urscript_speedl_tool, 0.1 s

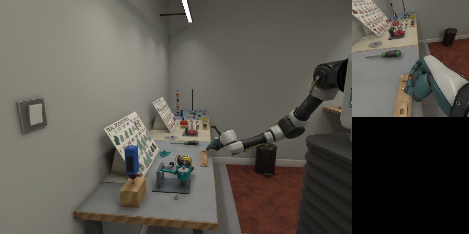R 185 473 1209, -66 71 27, 38 0 92, 4, tips 18 33 106, 18 60 108, 6 44 67, -10 42 59, -22 41 53. Base. Camera 1300, 0 21 98, 100 2 0

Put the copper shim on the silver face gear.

speedl(in_tool([0.001, 0.001, -0.008, 0.00, 0.00, 0.00]), a=5)
rq_move(253)
set_thumb([0.000, 0.000, 0.000])
set_index([0.000, 0.000, 0.000])
set_middle([0.000, 0.000, 0.000])
set_ring([0.000, 0.000, 0.000])
set_little([0.000, 0.000, 0.000])
set_base([0.000, 0.000, 0.00])
